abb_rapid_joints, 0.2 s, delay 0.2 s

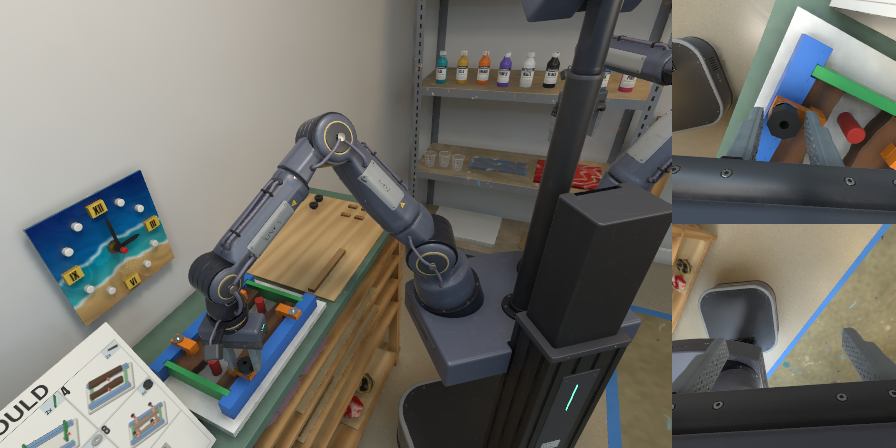R joints -19 -11 -16 100 -23 91 3, 312 -317 1136, 0 0 -100, 0 -100 0, 110. L joints 73 19 -50 87 26 64 35, -76 632 953, 0 -1 -100, 32 95 -1, 39. Torso joints 496. Base. Camera -591 507 1591, 82 -12 -56, -20 -98 -7
T_ROB_R: MoveAbsJ [-19.0,-10.8,-15.9,100.2,-22.9,91.4,3.2], vmax, fine, tool0;
T_ROB_R: g_MoveTo 110.0;
T_ROB_L: MoveAbsJ [72.5,18.7,-49.8,87.3,26.0,64.4,34.9], vmax, fine, tool0;
T_ROB_L: g_MoveTo 38.6;
Set_torso [495.8];
Set_base [0.0,0.0,0.0];

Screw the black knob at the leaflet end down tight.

T_ROB_L: MoveAbsJ [66.7,21.4,-59.0,87.4,30.9,65.9,81.1], vmax, fine, tool0;
